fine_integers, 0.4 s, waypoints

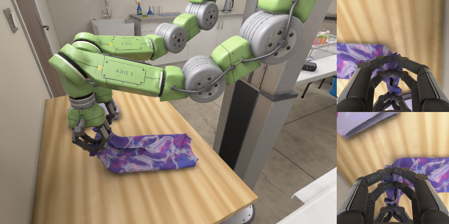R 510 -38 114, 1 0 -100, -98 21 -1, 0, tips 18 -9 144, 18 6 143, -18 7 143, -18 -7 143. L 538 79 114, 1 0 -100, 98 -21 1, 0, tips 19 9 144, 18 -7 143, -18 -7 144, -18 8 143. Base. Camera 465 533 518, -28 -78 -57, -94 33 1
50978,-3800,11434,-19699,24345,-66,0,1819,-884,14368,1842,613,14255,-1842,740,14332,-1842,-732,14336,53824,7900,11410,24369,19739,70,0,1865,870,14429,1842,-664,14276,-1842,-749,14358,-1842,806,14338,0,0,0

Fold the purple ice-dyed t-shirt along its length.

47911,-3094,13817,-19752,24418,-4,0,1821,1232,13156,1842,-2165,12529,-1842,-2280,12400,-1842,2233,12498,50795,8613,13748,24273,19929,15,0,1865,-1248,13195,1842,2149,12520,-1842,2343,12430,-1842,-2296,12409,-12,22,2
